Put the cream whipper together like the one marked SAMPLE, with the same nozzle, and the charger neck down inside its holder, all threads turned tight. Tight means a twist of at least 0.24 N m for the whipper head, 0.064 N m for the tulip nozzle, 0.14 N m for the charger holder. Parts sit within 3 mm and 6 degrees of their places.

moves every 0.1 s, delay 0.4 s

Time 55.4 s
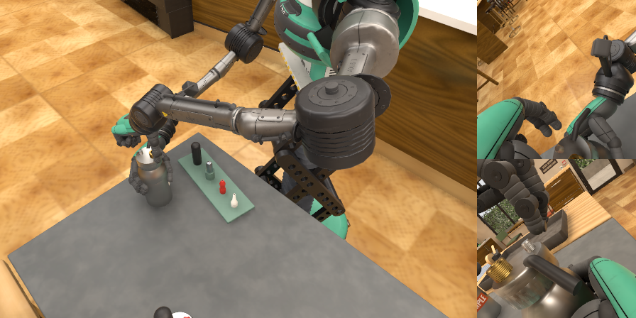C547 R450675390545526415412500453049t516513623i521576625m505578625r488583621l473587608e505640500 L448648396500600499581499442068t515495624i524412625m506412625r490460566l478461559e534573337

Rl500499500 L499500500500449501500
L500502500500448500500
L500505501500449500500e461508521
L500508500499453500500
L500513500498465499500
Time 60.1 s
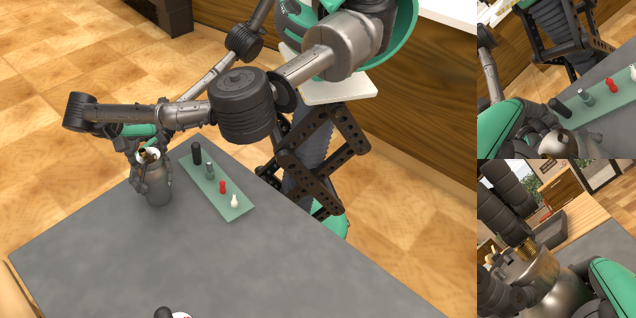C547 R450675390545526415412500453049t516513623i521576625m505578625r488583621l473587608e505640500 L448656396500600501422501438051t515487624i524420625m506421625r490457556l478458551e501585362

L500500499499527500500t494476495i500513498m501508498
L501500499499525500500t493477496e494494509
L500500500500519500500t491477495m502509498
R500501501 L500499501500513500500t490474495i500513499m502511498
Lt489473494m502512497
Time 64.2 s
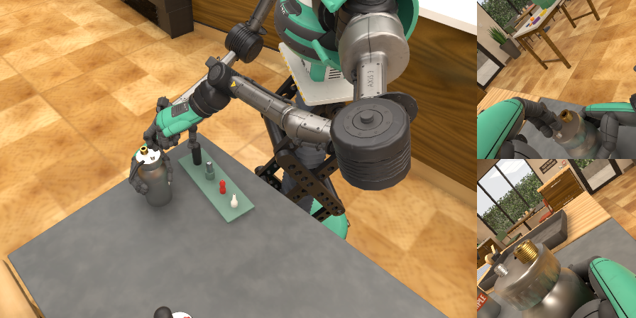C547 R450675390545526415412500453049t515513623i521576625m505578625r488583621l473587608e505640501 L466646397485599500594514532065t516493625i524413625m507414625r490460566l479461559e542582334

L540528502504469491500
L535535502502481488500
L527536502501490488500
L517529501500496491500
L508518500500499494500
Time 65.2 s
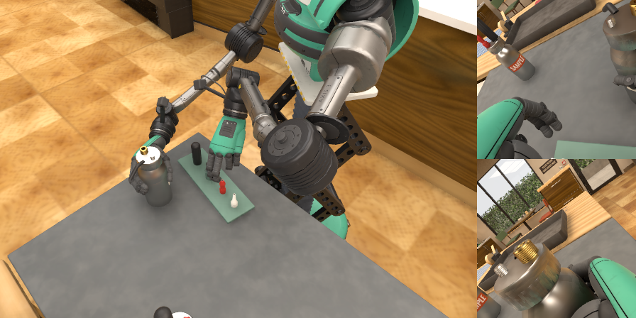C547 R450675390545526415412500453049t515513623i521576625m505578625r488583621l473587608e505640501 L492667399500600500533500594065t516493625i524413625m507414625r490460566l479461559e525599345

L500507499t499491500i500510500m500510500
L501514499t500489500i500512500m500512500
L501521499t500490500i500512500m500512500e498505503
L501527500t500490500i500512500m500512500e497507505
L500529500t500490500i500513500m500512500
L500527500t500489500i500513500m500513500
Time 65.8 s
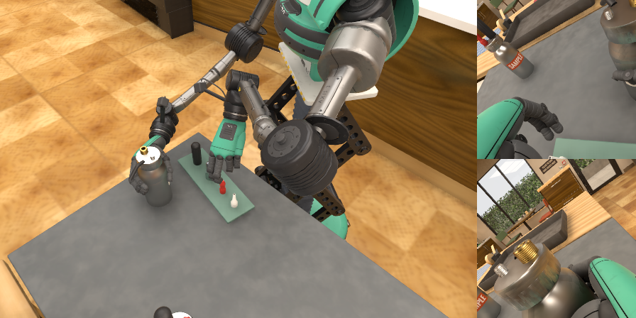C547 R450675390545526415412500453049t515513623i521576625m505578625r488583621l473587608e505640501 L492670399500600500533500594049t515486625i524422626m507422626r490460566l479461559e525601345

L500522499t500489500i500506500m500506500
L500515499i500504500m500503500
L500509500t501489497i499507498m499506498r500500499l500500499
Lt500498500i500503500m500502500r500499500l500501500
L500501500t500495498i499503499m500503499
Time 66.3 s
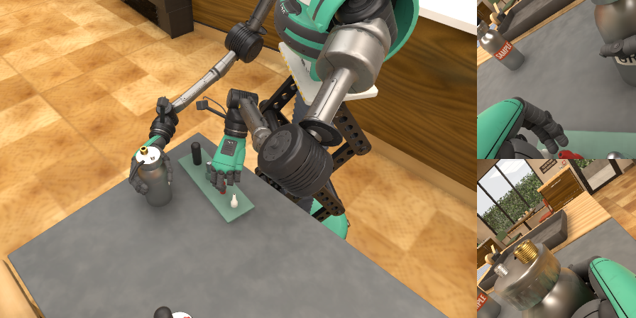C547 R450675390545526415412500453049t515513623i521576625m505578625r488583621l473587608e505639500 L492684399500600500533500594016t515471625i524440626m507440626r490460566l479461559e525605348

Lt501485495i499508497m500505497r500499498l501500498
Lt503475490i498512495m499510495r500500497
Lt503479492m499508496r500500497
Lt503484495i497511496m499505498r500500497l501500497
Lt503491497i497510497m501500500r500500497
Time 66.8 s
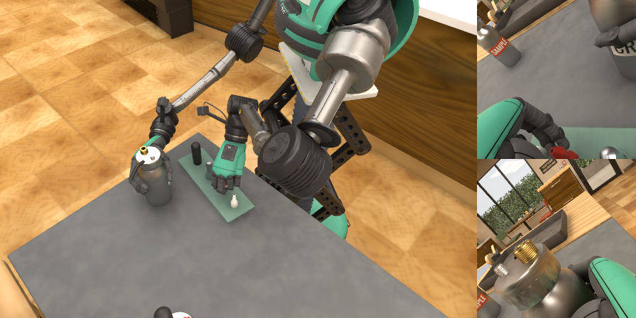C547 R450675391545526415412500453049t515513623i521576625m505578625r488583621l473587608e505639500 L492686399500600500533500594006t515464624i524442625m506444624r490459565l478461559e525606348

Lt503493498i498508497m501498501
Lt503495499i498507498m501497502r500500497l500500498
Lt502498500i498507498m500497502l500500498
Lt502499499i498506498m500496501r500499497l500499498
Lt501499499m500496501
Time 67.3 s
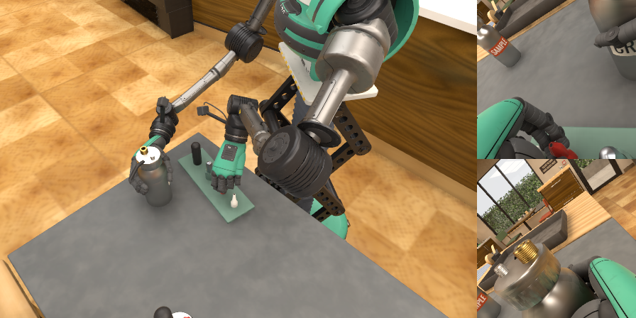C547 R450675391545526415412500453049t515513623i521576625m505578625r488583621l473587608e505639500 L492686399500600500533500594002t515461623i524440626m506448623r490460561l479461555e525606348

Lt501500500i499505499r499499500l500499500
Lt502497499i499506498m500499500r499499501l500499501
Lt502492498i499507498m500503499
Lt503487496i499508497m500505498r500499499l500499500
L500499500t503487496i498508497l500499498
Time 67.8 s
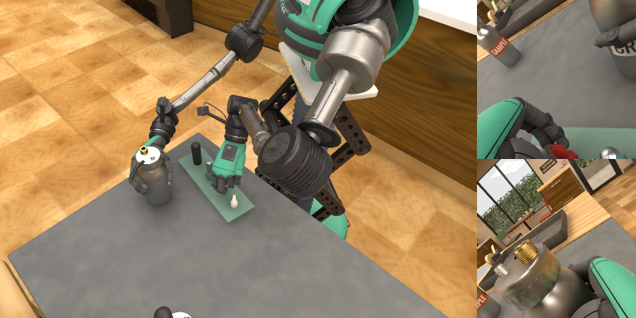C547 R450675390545526415412500453049t515513623i521576625m505578625r488583621l473587608e505639500 L492686399500600500533500594007t515465624i524442626m506443624r490459558l479460552e525606348

L500495500i498509497r500499498
L499488500t502489497
L499477500500498500500t502491497i498508497m500501499r500499499e498491496
L498466500500495500500t502492498m500501500e497488495
L493456499500490500500t502493498i499506498r500500499e496487496
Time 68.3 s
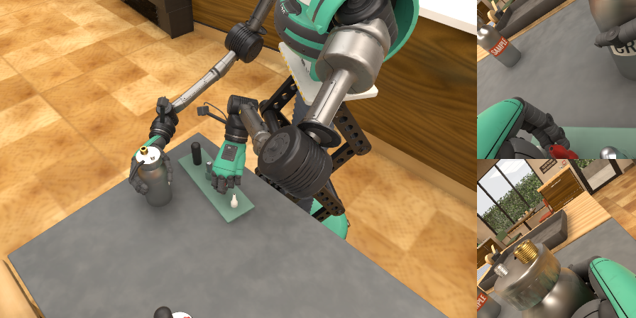C547 R450675390545526415412500453049t515513623i521576625m505578625r488583621l473587608e505639500 L492685399500600500533500594005t515464624i524442626m506446624r490458557l478458552e525606348

L489451499500487499500i499507497e491483499
L482449498500484499500t503492498e479469502
L474450497500483500500e472457506
L465454496500482500500t502493498e473455508
L460459496500482500500e477463511
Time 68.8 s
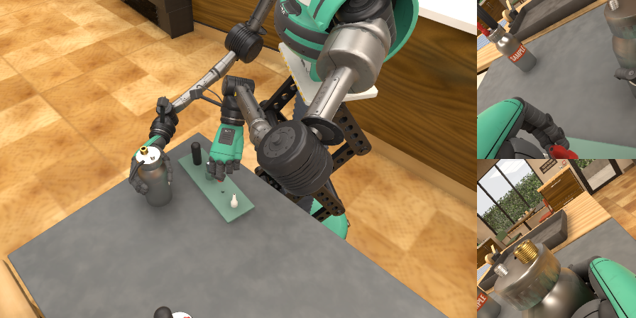C547 R450675390545526415412500453049t515513623i521576625m505578625r488583621l473587608e505640501 L490667399500600500521500598005t515464624i524442625m506445624r490457556l478458551e523600346

L455466494501482499500i499506498e479470514
L452473493501483499500e479475517
L451483493500484500500e478475521
L455491494500485501500e478477524
L466498495500489501500t502494498e483480521
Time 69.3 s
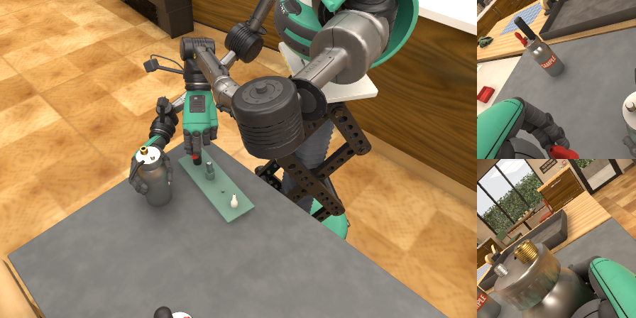C547 R450675391545526415412500453049t515513623i521576625m505578625r488583621l473587608e505639500 L472645396500600500490500599005t515464624i524442625m506446624r490457556l478458551e510580351

L479503496500493501500e489486515
L490502498500497501500
Lt502492498i498507498
L500500500500500500500t503490498i498508498m500502499
Lt503490497
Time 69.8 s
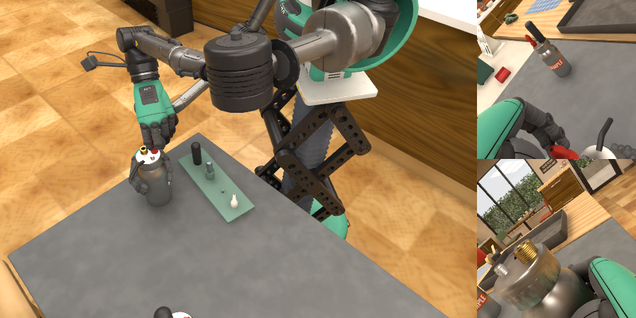C547 R450675391545526415412500453049t515513623i521576625m505578625r488583621l473587608e505639500 L452641394501600500467500594006t515464624i524442625m506446624r490457556l478458551e501569361

Lt503491497i498507497
Rl501499500 Lt501497499i499504498m500499500
L500501500499500501500t501498499r500501502l501501501
L501502500i499504499r500501503l501501502e498495503
L501504501498500500500t501495499i499506499e497493505
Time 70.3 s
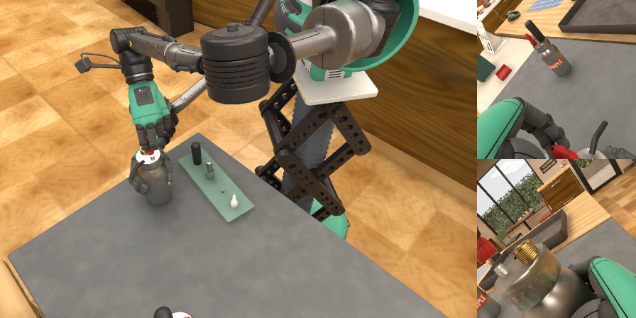C547 R450675391545526415412500453049t515513623i521576625m505578625r488583621l473587608e505639500 L451641394500600500466500594005t516464624i524442626m507446624r490457556l478458551e500569362

L501504501497500500500t502492498i499507498m500502499r500500501e496493507
L501505501t502491497i499508497r500499499l500500499
L500504500r500499498l500499498
L500505499t502493498i498506498
L500504499m499501500
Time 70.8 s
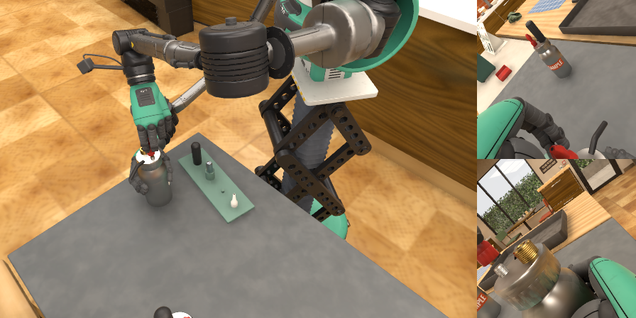C547 R450675391545526415412500453049t515513623i521576625m505578625r488583621l473587608e505640501 L452642394500600497466503594006t515464624i524442626m506445624r490458559l479459553e499567363

L500504500t502492498i498507498m499502500
L500504500r500500499
L500503500t502493498
L500502500t501494499i499506498m501500500
Lt501496499i499505498m501499500r500500501l500500501
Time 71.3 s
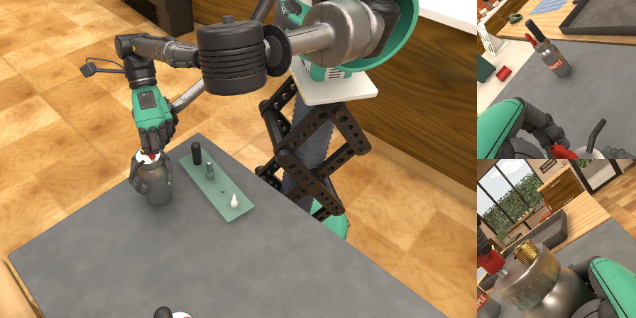C547 R450675390545526415412500453049t515513623i521576625m505578625r488583621l473587608e505639501 L452645394500600497466503594005t515464624i524442626m506446624r490457557l478458551e499568364

Ll500501502
Lt501497499m500499500r500501502
Li499504499r500501502l501501502
L500501500500501500500t501496499i499505499r500501502
L500501500499504500500t501493498i499506498m500501500
L500501500499508500500r500499499l500500499
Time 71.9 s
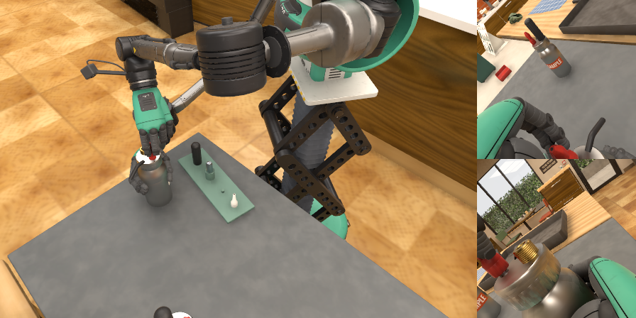C547 R450675391545526415412500453049t515513623i521576625m505578625r488583621l473587608e505639500 L452645394500600497466503594006t515465624i524442625m506445624r490458558l478459553e499568364

Rt503541490m500485495l499498500 L500501500500515500500l500499499
L500501499500523500500t501494499
L500501499499532500500t501495499
L500500499499539500500e516488483
Rl500497501 L500500499500545500500t501496499i499505499
L500500498500550500500t501497499i499504499m500499500r500501501l500501501e531488471
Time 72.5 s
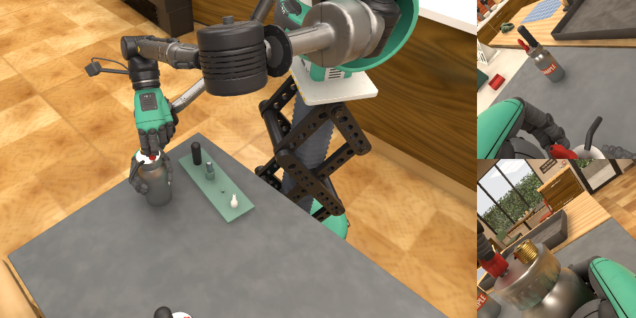C547 R450675391545526415412500453049t515513623i521576625m504578625r488583621l473587608e505639500 L452646394499600496482504598005t515464624i524442625m506446624r490458558l478459553e500567362

L500500498500553500500t501498499i499503499e540500464
L500500498500554500500m500498501r500501502l501501502e549515460
Rl500499500 L499500498500554501500t500498500i499502499r500501503l501501502
L499501498500553501500t500494499i499505499m500501500e551520471
L499500498499550501500t500490497i499506498m500503498r499500499l500500499
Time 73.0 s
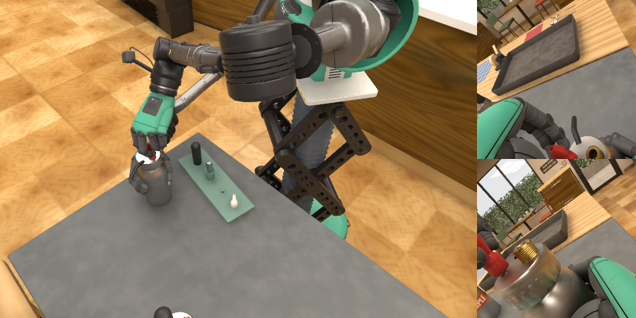C547 R450675391545526415412500453049t516513623i521576625m504578625r488583621l473586608e505639500 L452646393497600498556504583006t515465624i524443626m506446624r490458559l478459553e514562349

L499500497500548500500t500492498i499505498m500502499r499500497
L499499498501542500500t500494499
L498499498501535501500t499497499i499505499m500501500r500499499l500499499
L498499498501530501500i499504499l500499500e502493501
L498499498500529500500t499498499m500500501r500500501l500500501e498496501
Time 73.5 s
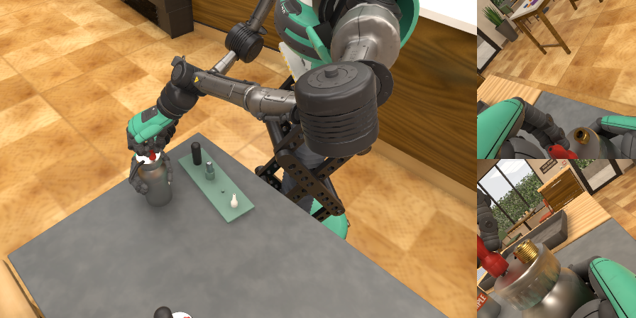C547 R450675391545526415412500453049t516513623i521576625m504578624r488583621l473587608e505639500 L452646393497600500600503503005t516464624i524442626m506445624r490459561l479460555e537569336

L497499498500530500500r500501502l501501502e495508500
L498500499500531499500t499498500r500501503l501501502
L498500498500531499500i499503499l501501502
L498500499500536499500r500500502l500500502
L499500501500545499500t500499499r500500502l500500502
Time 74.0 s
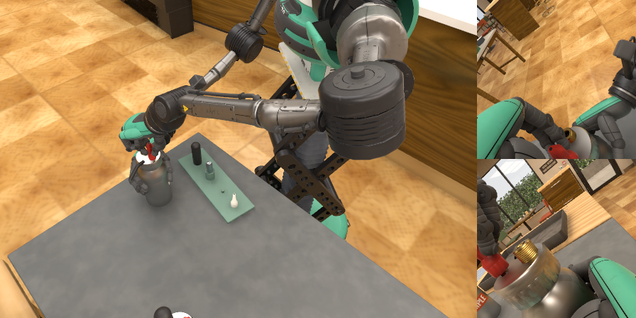C547 R450675390545526415412500453049t516513623i521576625m504578624r488583621l473586608e505640501 L451646393498600502583503444007t516465624i524442626m506445625r490459559l478460554e539569335

Rt501541490l501498500 L499500502500551498500i500504499
L499500502500553498500m500499500e455507523
L499500503501553498500t500499500r500500501
L500499503500554499500e455504532
L500500503500554498500t500497500m500501500
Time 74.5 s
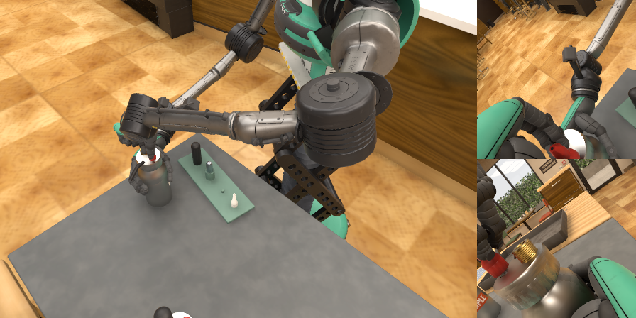C547 R450675390545526415412500453049t516513623i521576625m504578624r488583621l473586608e505639500 L451646392500600502528502404007t515465624i524441626m506445625r490459563l478461557e527575340

L500499503499554498500m500501499r500500499e461501538
L501500503499554499500t500498499
L501499502498554499500e474496533
L501499502498552499500i499503499
Rl500497501 L501499501498549499500m500499501r500500501
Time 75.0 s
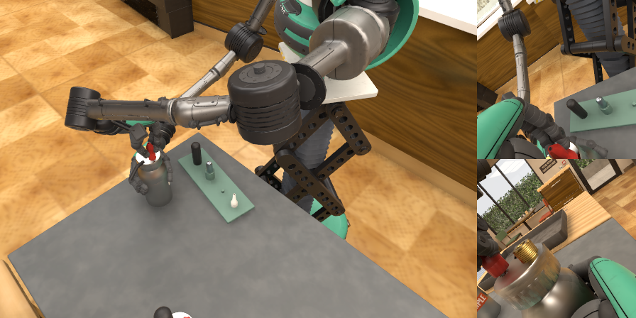C547 R450675390545526415412500453049t516513623i521576625m504578624r488583621l473586608e505639500 L451646393503600502436503423006t515464624i525442626m506444625r490459564l479460558e505577356

L501499501499540499500t500497499e490493515
L501499501499527499500t500494499i499504499m500500501r500500499l500500499
L500499501499515499500m500501499r500500498l500500498
Lt500495499r500500497
Rl500498500 L500500500t499496499i499503499m500501499
